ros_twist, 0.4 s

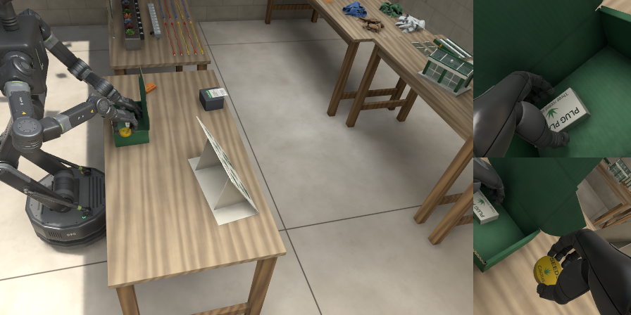R 389 -291 168, 0 0 -100, 91 42 0, 47, tips 16 14 124, 21 76 126, 4 77 126, -13 71 122, -28 73 109. L 415 -51 38, 0 0 -100, -100 3 0, 70, tips 15 -4 125, 21 -88 125, 4 -89 126, -13 -89 122, -28 -91 108. Base. Camera 440 -1676 1324, 25 67 -70, 96 -26 9

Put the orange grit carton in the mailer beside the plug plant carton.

right_twist: {linear: {x: 0.000, y: -0.001, z: 0.000}, angular: {x: 0.00, y: 0.00, z: 0.00}}
right_gripper: {position: 0.032}
right_thumb: {thumb_x: 0.000, thumb_y: 0.000, thumb_z: 0.000}
right_index: {index_x: 0.000, index_y: 0.000, index_z: 0.000}
right_middle: {middle_x: 0.000, middle_y: 0.000, middle_z: 0.000}
right_ring: {ring_x: 0.000, ring_y: 0.000, ring_z: 0.000}
right_little: {little_x: 0.000, little_y: 0.000, little_z: 0.000}
left_twist: {linear: {x: -0.012, y: 0.057, z: 0.187}, angular: {x: 0.00, y: 0.00, z: 0.00}}
left_gripper: {position: 0.076}
left_thumb: {thumb_x: 0.000, thumb_y: 0.008, thumb_z: 0.000}
left_index: {index_x: 0.000, index_y: -0.009, index_z: 0.000}
left_middle: {middle_x: 0.000, middle_y: -0.008, middle_z: 0.000}
left_ring: {ring_x: 0.000, ring_y: -0.009, ring_z: 0.000}
left_little: {little_x: 0.000, little_y: -0.009, little_z: -0.002}
cmd_vel: {linear: {x: 0.000, y: 0.000}, angular: {z: 0.000}}
